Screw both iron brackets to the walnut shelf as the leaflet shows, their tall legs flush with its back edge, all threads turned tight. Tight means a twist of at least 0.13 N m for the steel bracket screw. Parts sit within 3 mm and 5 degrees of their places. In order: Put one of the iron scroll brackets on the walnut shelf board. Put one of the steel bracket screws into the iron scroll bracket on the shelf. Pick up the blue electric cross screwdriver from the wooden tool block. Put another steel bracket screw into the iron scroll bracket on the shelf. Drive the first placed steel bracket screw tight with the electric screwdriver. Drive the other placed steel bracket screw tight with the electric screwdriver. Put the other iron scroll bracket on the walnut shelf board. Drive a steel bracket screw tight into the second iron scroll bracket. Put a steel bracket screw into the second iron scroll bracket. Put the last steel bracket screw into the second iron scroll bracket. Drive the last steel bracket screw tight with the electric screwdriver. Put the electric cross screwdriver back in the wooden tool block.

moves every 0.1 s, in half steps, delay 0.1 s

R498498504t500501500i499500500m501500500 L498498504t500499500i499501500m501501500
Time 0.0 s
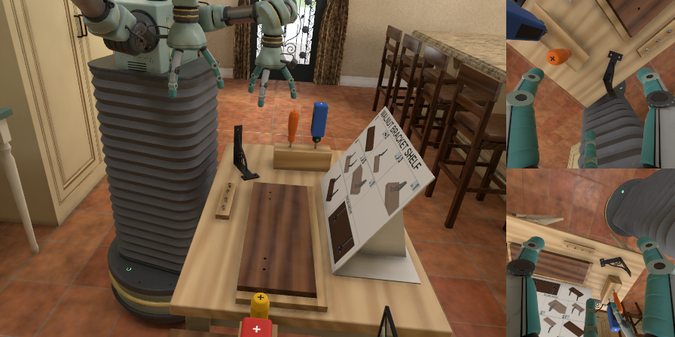C528 R462565483500600500531500595142t500418647i571541647m429541647e398495456 L517585534500600500469500405142t500582647i571459647m429459647e527529604

R498488504t500509500i492496500m508496500 L498494504t500491500i492505500m508505500
R498474504t500512500i490494500m510494500 L498490504t500488500i490506500m510506500
R498460501t500511500i491494500m509494500 L498488501t500489500i490505500m510505500
R497454503t500508499i491495499m509495499 Lt500492500i491505500m509505500
R497462503t500506500i491495500m509495500 Lt500494500i490505500m510505500
Rt500505500i491495500m509495500 Lt500495500i490506500m510506500
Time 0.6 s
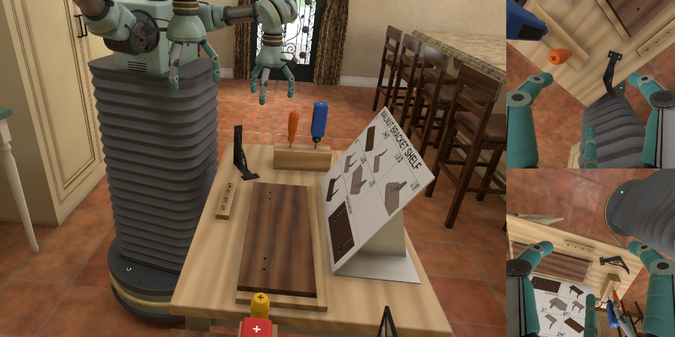C528 R462559483500600500531500595116t500433647i557533647m443533647e397492459 L517584534500600500469500405117t500567647i557467647m443467647e527528604

R500490503t500506500i490494500m510494500 Lt500495500i491506500m509506500
R500496503t500507500i490494500m510494500 Lt500493500i490506500m510506500
Rt500508500i490494500m510494500 Lt500492500i490506500m510506500
Rt500508500i490494500m510494500 Lt500492500i490506500m510506500
Rt500508500i490494500m510494500 Lt500492500i490506500m510506500
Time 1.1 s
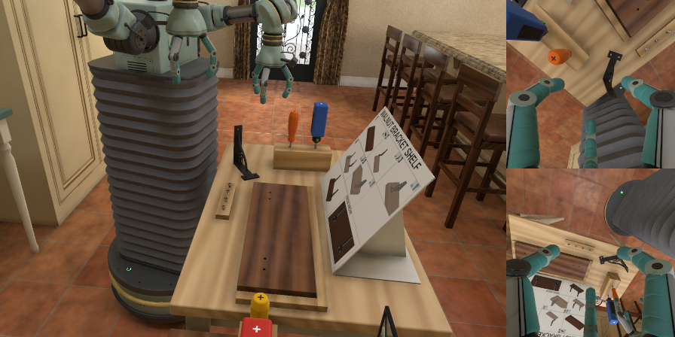C528 R462558483500600500531500595087t500444647i542524647m458524647e397491459 L517584534500600500469500405087t500557647i542476647m458476647e527528603

Rt500508500i490494500m510494500 L498496504t500491500i489506500m511506500
R497496505t500508500i489494500m511494500 L497496505t500492500i489506500m511506500
R497494505t500512500i489494500m511494500 L498494507t500489500i489506500m511506500
Rt500512500i489494500m511494500 Lt500488500i495503500m505503500
Rt500512500i489494500m511494500 Lt500488500i495503500m505503500
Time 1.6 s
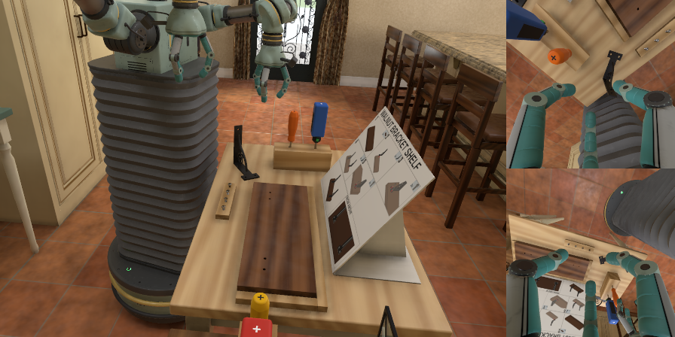C528 R462557484500600500531500595053t500458647i527516647m473516647e396491459 L516584534500600500469500405054t500542647i527485647m473485647e527528604

Rt500512500i495497500m505497500 Lt500487500
Rt500513500i496497500m504497500 L497498503t500493498i489506496m511506496
Ri498499499m502499499 Lt500497500i499500500m501500500
Rt500507497i488493495m512493495 Lt500498500
Rt500503500i499499500m501499500
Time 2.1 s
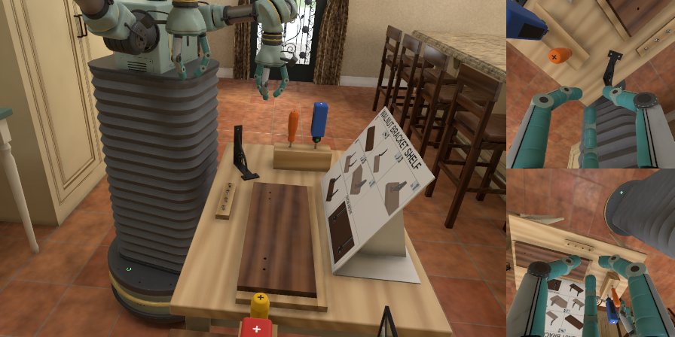C528 R462557484500600500531500595028t500476647i518511647m482511647e396491459 L516584534500600500469500405035t500529646i520488646m480488646e527528604

Rt500508497i491495496m509495496 Lt500498500 B501496492
Rt500499501i505503502m495503502 Li501500500m499500500 B504488478
Rt500500501 B507478462
B509470448
B510464437
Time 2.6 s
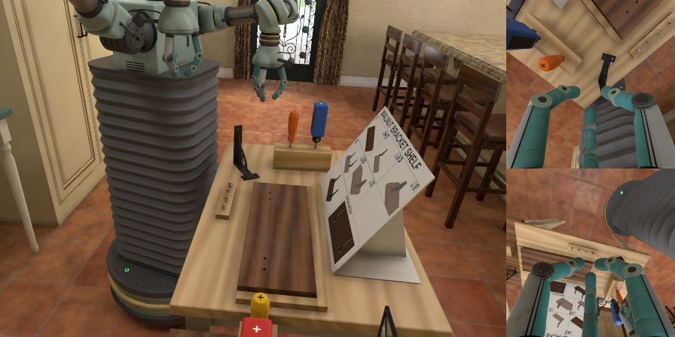C528 R454557476500600499539501592023t500479646i516510646m484510646e383491453 L512584522500600499462499407038t500527647i523487647m477487647e528528584

B511461431
B511460429
B511462433
B510467440
B508474452
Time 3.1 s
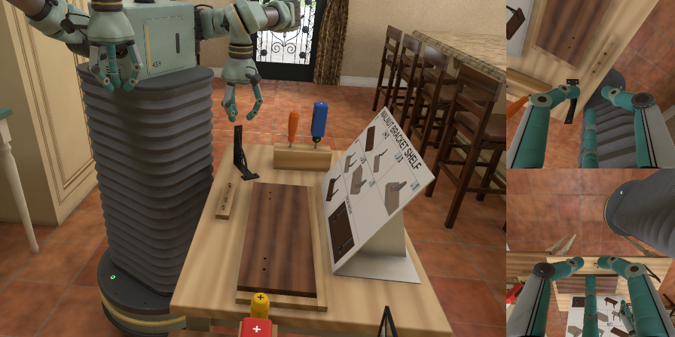C528 R423558447500600501560499580025t500480647i518510647m482510647e350491445 L490584477500600501440501420038t500527647i523487647m477487647e522527537

B505482467
B502491484
hold
hold
hold
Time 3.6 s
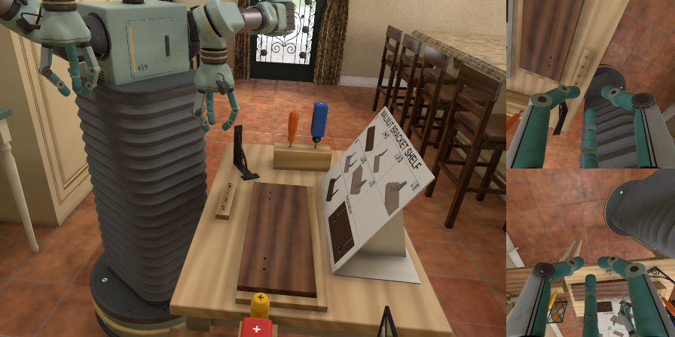C528 R411557441500600500566500575025t500480647i518510647m482510647e342491444 L481584466500600500434500425038t500527647i523487647m477487647e519528526

hold
hold
hold
hold
hold
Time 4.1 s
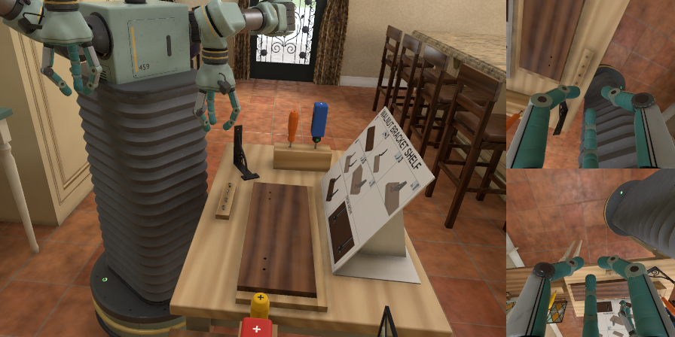C528 R411558440500600500566499575025t500480647i518510647m482510647e341491444 L481584465500600500434500425038t500527647i523487647m477487647e518528525

hold
hold
hold
hold
L506496508500492500500
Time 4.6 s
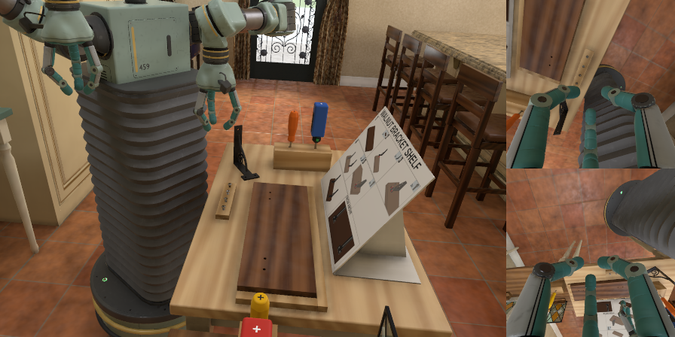C528 R412557441500600500566500575025t500480647i518510647m482510647e341491444 L481584466500600500434500425038t500527647i523487647m477487647e518528525

L517496515498480501500
L532496523498462501500
L545496533497446503500
L557494538497432503500
L567494544497422503500
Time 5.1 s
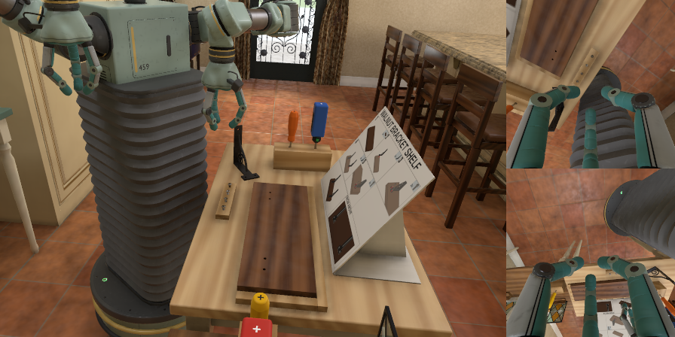C528 R411557441500600500566500575025t500480647i518510647m482510647e341491444 L487584469499600499454499411038t500527647i523487647m477487647e524529532

L572494547497416503500
L579494552498412504500
L584494555497408505500e548528574
L589494559498406507500e546532579
L595496562498404507500
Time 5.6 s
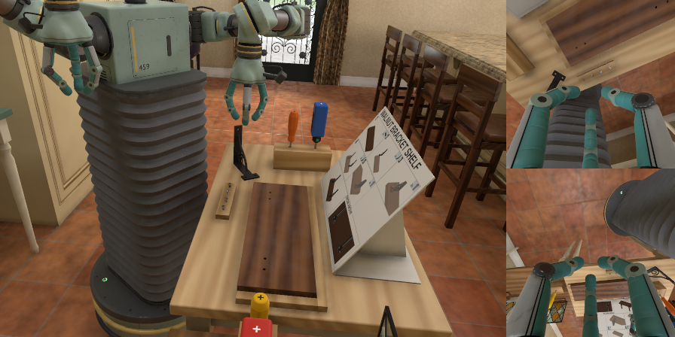C528 R411557441500600500566500575025t500480647i518510647m482510647e341491444 L503583479498600496516496401038t500527647i523487647m477487647e535534547

L599496564499404508500
L603498566499404508500
L604500567498404510500
L605500569498404510500
L605502569499404511500
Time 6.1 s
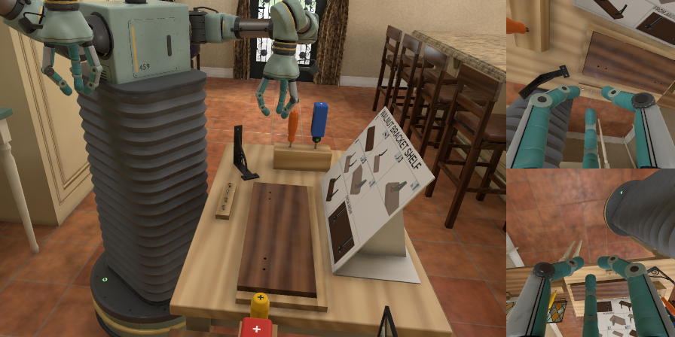C528 R411557441500600500566500575025t500480647i518510647m482510647e341491444 L525583492495600492577498436038t500527647i523487647m477487647e543539566

L606504566500406513500
L606508566500406513500
L604508565500406513500
L602512564501404514500
L599514561501404514500
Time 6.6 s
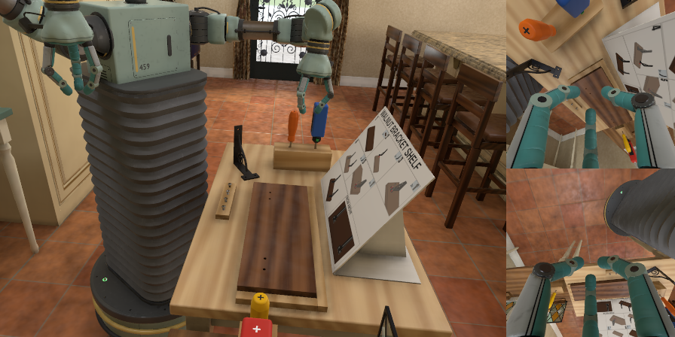C528 R412557441500600500566500575025t500480647i518510647m482510647e341491444 L548584506493599487600507502038t500527647i523487647m477487647e545544582

L596518558501406514500
L593520553500408516500
L587524550501408517500e498534520
L582528547501412517500e497532515
L577534543503418516500e496530508
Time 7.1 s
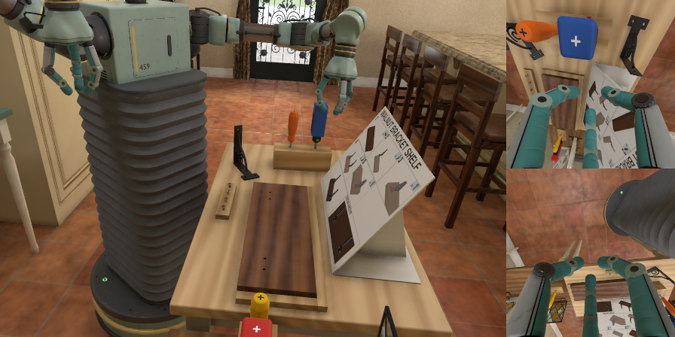C528 R412557441500600500566500575025t500480647i518510647m482510647e341491444 L568589517491598482574518565038t500527647i523487647m477487647e545550589

L569538537503426513500
L561538527502434512500
L554542513500444510500
L547542498501454507500
L540544480502466506500
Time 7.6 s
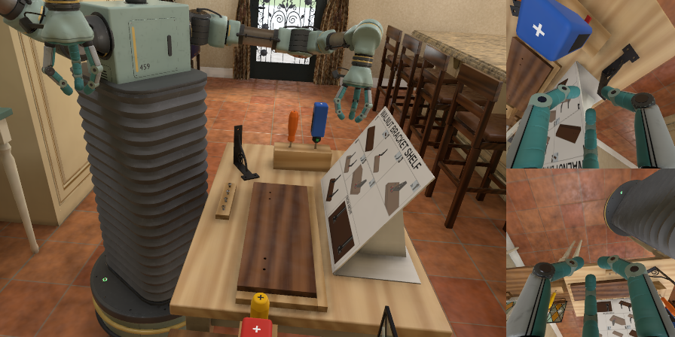C528 R412557441500600500566500575025t500480647i518510647m482510647e341491444 L583598522491597479530523593038t500527647i523487647m477487647e545555588

L536540468501474504500
L528534464501484502500
L517524470501490502500
L508512481
hold
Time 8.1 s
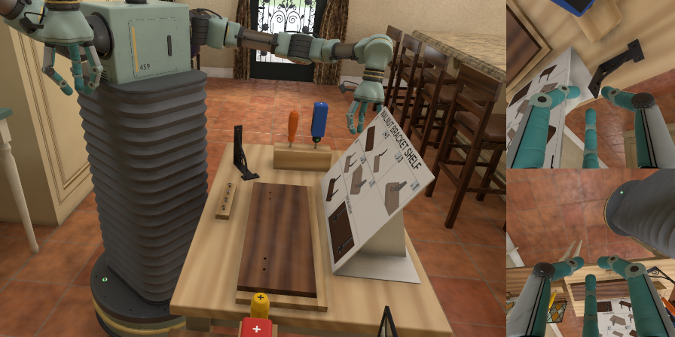C528 R412557441500600500566500575025t500480647i518510647m482510647e341491444 L590606516491597479514522596038t500527647i523487647m477487647e544557576

hold
L498496501499500498500
hold
hold
L494516502t500497499i496502498m504502498
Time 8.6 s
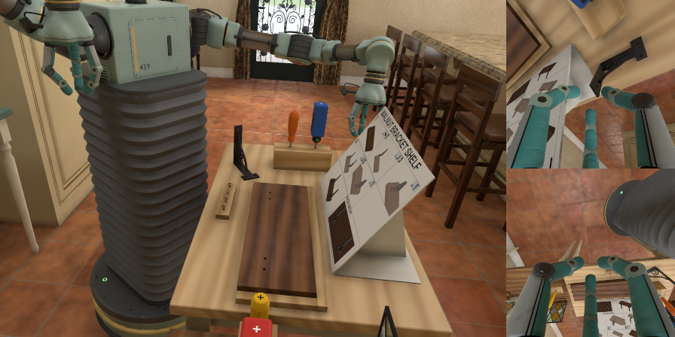C528 R412557441500600500566500575025t500480647i518510647m482510647e341491444 L590606515491597479514522596038t500527647i523487647m477487647e544557576

L493532504t500488495i485509493m515509493
L493548504t500495500i496502500m504502500
L495548504i499500502m501500502
L497534503t500501502i502499503m498499503
L497516503t500497501i498501501m502501501
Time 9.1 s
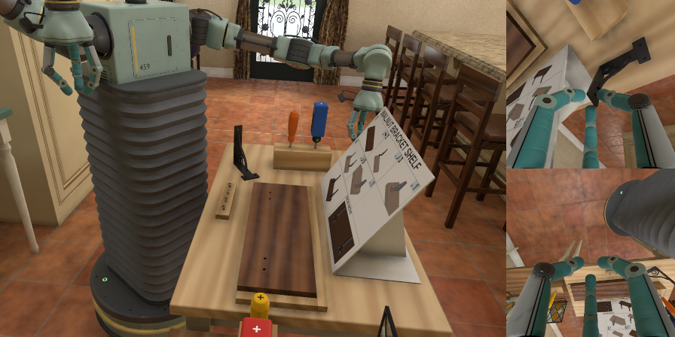C528 R412557441500600500566500575025t500480647i518510647m482510647e341491444 L589614516491597479514522596025t500521646i517490646m483490646e543562577

Li497502500m503502500
Lt500496500i496502500m504502500
Lt500495500i496502500m504502500
Lt500495500i496502500m504502500
L498498501t500495500i496502500m504502500
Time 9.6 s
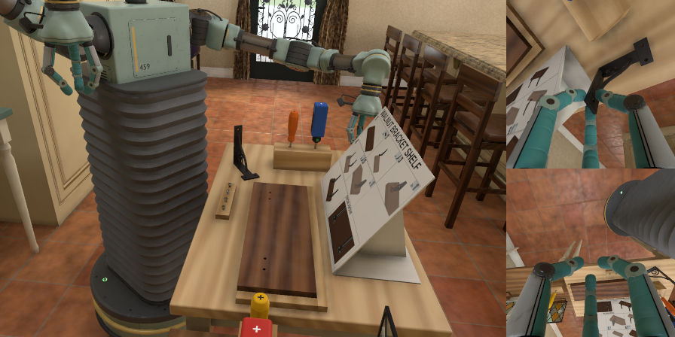C528 R412557441500600500566500575025t500480647i518510647m482510647e341491444 L589615516491597479514523596014t500515646i513492646m487492646e543562577

Lt500495500i496502500m504502500
Lt500501500i496503500m504503500
L497496503502500499500t500501500i496503500m504503500
L500484513506500498500i495504499m505504499
L503472523515500496500i495504499m505504499
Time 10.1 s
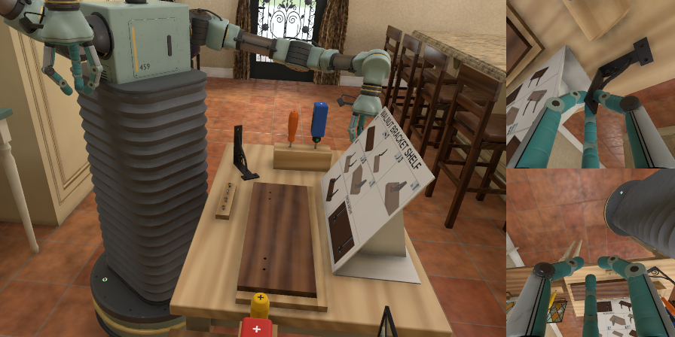C528 R412557441500600500566500575025t500480647i518510647m482510647e341491444 L589615515492597479514522597007t500514647i508494647m492494647e543562577

L508460535520500496500t500486493i484510489m516510489
L508454538526500497500t500474484i472517474m528517474
L509452539526500497500t500467476i465521461m535521461
L507454533523500497500i466520463m534520463
L503466523516500497500
